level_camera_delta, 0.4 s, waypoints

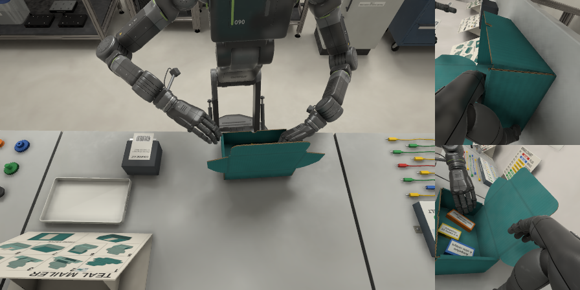R -57 702 468, 30 94 -16, 84 -34 -42, 96, tips 15 -12 123, 21 106 124, 4 106 126, -12 107 122, -28 103 103. L 248 858 459, -12 78 -62, 99 14 -2, 30, tips 15 -24 124, 22 -69 125, 4 -69 126, -12 -69 122, -28 -71 109. Base. Camera 1740, -1 86 51, 100 2 0

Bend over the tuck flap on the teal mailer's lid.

R500500499500500500500t500500500i500500500m500500500r500500500l500501499 L501515502502501497503t500500500i504494502r500500500l500500500 B500500500
